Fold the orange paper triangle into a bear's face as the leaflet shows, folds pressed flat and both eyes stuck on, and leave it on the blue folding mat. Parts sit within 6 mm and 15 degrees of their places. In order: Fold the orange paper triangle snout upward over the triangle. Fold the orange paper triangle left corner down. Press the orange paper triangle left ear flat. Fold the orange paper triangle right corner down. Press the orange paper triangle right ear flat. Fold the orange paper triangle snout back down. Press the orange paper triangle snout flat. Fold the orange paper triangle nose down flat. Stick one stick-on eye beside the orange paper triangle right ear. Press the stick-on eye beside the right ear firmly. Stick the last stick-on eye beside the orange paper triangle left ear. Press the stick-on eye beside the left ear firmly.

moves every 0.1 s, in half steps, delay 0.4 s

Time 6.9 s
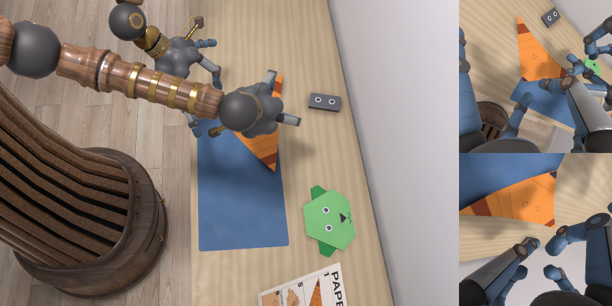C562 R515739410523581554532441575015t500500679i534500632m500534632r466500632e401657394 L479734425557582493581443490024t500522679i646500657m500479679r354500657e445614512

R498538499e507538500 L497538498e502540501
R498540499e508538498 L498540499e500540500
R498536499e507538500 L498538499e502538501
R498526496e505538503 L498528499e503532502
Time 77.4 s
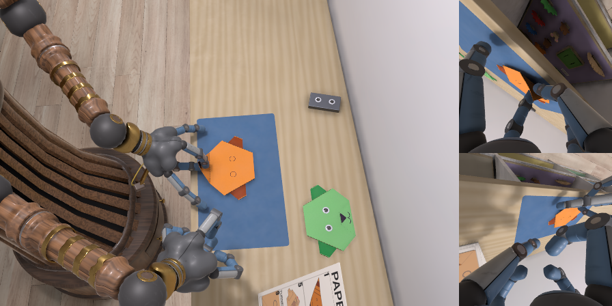C562 R481742325534576555540435565014t500500678i534500632m500534632r466500632e367696339 L471762385568573502427568497000t500507679i616500677m500491679r384500677e360697465

Lt500508500i517500491m500492500r484500491
Lt500507501i517500490m500494501r483500491
Li516500490r484500490
L497496501i514500490r486500490
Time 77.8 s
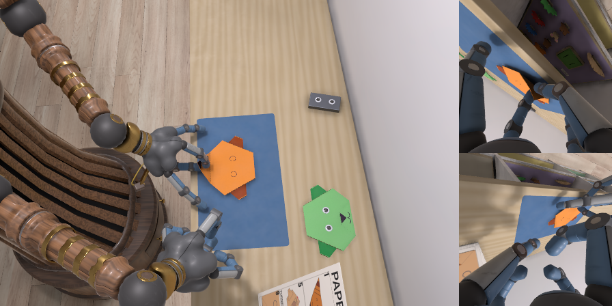C562 R481742325534576555540435565014t500500679i534500632m500534632r466500632e367696339 L471762385568573502427568497001t500510678i616500677m500489678r384500677e360697465

L490486501i513500490r487500490
L483476501
L471464501
L462452500500502500500t500497500i503500497m500503500r498500498
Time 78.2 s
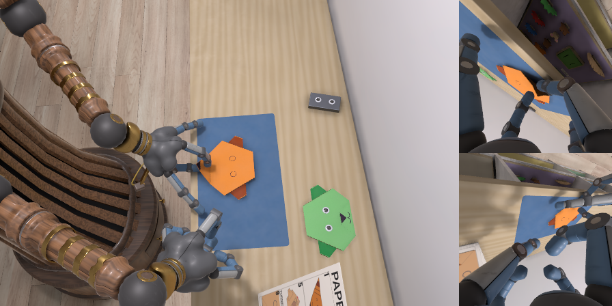C562 R481742325534576555540435565014t500500678i534500632m500534632r466500632e367696339 L471762385568573502427568497015t500517679i634500667m500482679r366500667e360697465

L464444501500512504500t500495500m500505500
L472446504499526509500t500495500m500505500
L496464507497542512500t500495500i503500497m500505500
L521486508493554515500t500495500m500505500
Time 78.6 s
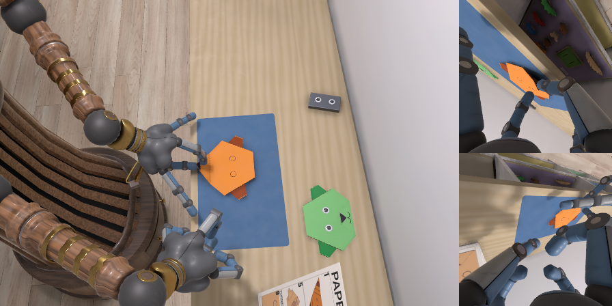C562 R481742325534576555540435565014t500500679i534500632m500534632r466500632e367696339 L466756384568573502427568498016t500518679i643500660m500482679r355500658e359697470

R492500509 L534498509492556514500t500495500m500506500e510496537
R481502519504502498500 L539500510492552509500t500495500m500506500e516496524
R475502525505504496500 L539500510491550506500t500497498i503500497m500506497r501500501
R472502530506504494500 L536502510488548504500t500491495i500500499m500513492r505500504
